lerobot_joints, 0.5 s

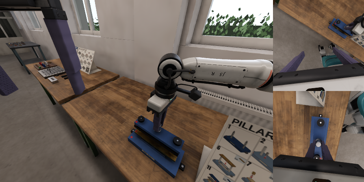R joints 104 30 -94 104 -78 90 -155, 427 -99 176, 0 0 -100, -74 68 0, 24. L joints 158 36 -115 98 144 -104 56, 328 178 429, 0 0 -100, 0 -100 0, 128. Torso joints 400. Base. Camera 159 -2 528, 84 -2 -55, -2 -100 0
{"right_j1.pos": 104.0, "right_j2.pos": 30.4, "right_j3.pos": -94.1, "right_j4.pos": 103.7, "right_j5.pos": -77.6, "right_j6.pos": 89.9, "right_j7.pos": -154.6, "right_grip.pos": 19, "left_j1.pos": 157.5, "left_j2.pos": 36.4, "left_j3.pos": -114.5, "left_j4.pos": 97.9, "left_j5.pos": 143.7, "left_j6.pos": -103.6, "left_j7.pos": 56.1, "left_grip.pos": 100, "t1.pos": 399.6, "forward.pos": 0.0, "left.pos": 0.0, "turn_left.pos": 0.0}

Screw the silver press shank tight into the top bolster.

{"right_j1.pos": 108.6, "right_j2.pos": 29.8, "right_j3.pos": -99.5, "right_j4.pos": 103.7, "right_j5.pos": -74.4, "right_j6.pos": 86.3, "right_j7.pos": -95.9, "right_grip.pos": 0, "left_j1.pos": 157.6, "left_j2.pos": 36.3, "left_j3.pos": -114.5, "left_j4.pos": 97.6, "left_j5.pos": 143.8, "left_j6.pos": -103.8, "left_j7.pos": 56.0, "left_grip.pos": 100, "t1.pos": 398.3, "forward.pos": -0.3, "left.pos": 0.0, "turn_left.pos": 0.0}
